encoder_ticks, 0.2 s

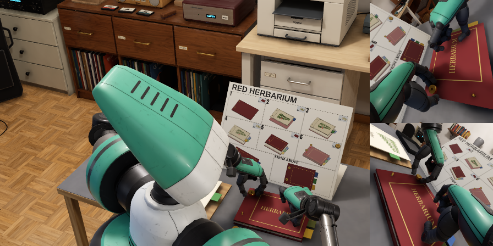R joints 49 21 -56 89 71 -45 -31, 503 100 27, 10 33 -94, 28 90 34, 30, tips 16 16 107, 16 78 108, 6 44 74, -10 40 66, -21 39 60. L joints 51 73 -61 120 55 -49 27, 468 228 35, -1 1 -100, -91 42 1, 25, tips 14 -28 124, 24 -67 125, 6 -68 125, -10 -41 57, -22 -40 52. Torso joints 237. Base. Camera -329 -687 1131, 44 70 -56, 82 -57 -7
2602,2286,1410,3058,2852,1531,1691,30,16,16,107,16,78,108,6,44,74,-10,40,66,-21,39,60,2631,2880,1349,3416,2675,1491,2357,25,14,-28,124,24,-67,125,6,-68,125,-10,-41,57,-22,-40,52,237,0,0,2048

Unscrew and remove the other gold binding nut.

2595,2286,1410,3053,2858,1538,1680,31,17,14,107,16,78,108,6,44,75,-10,40,66,-21,39,59,2686,2878,1313,3329,2970,1541,1909,29,15,-25,124,24,-69,126,6,-70,125,-10,-41,62,-22,-39,57,237,0,0,2048
